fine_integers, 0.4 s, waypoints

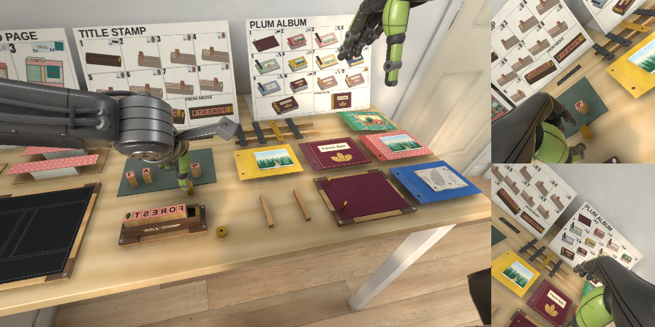R 421 -328 277, 0 0 -100, 100 0 0, 96, tips 15 -12 123, 21 106 124, 4 106 125, -13 107 122, -28 104 102. L 461 2 63, -1 0 -100, -100 9 1, 17, tips 15 -25 124, 16 -69 126, 6 -43 74, -10 -41 66, -21 -39 59. Base. Camera 101 -26 417, 70 -21 -68, -28 -96 0
42055,-32759,27745,-22213,-22184,-5,9600,1495,-1202,12307,2111,10563,12425,395,10632,12533,-1254,10667,12163,-2815,10435,10223,46107,223,6265,21188,-23149,-117,1673,1536,-2459,12413,1557,-6929,12567,625,-4334,7431,-980,-4051,6605,-2114,-3936,5907,0,0,0

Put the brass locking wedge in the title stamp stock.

42030,-32649,27777,-22218,-22201,0,9600,1492,-1200,12307,2112,10562,12425,393,10631,12533,-1256,10666,12164,-2816,10434,10224,47282,27,5480,21177,-23176,-47,1712,1556,-2495,12344,1548,-6916,12567,617,-4345,7453,-982,-4051,6612,-2114,-3856,5962,-6,-57,-1
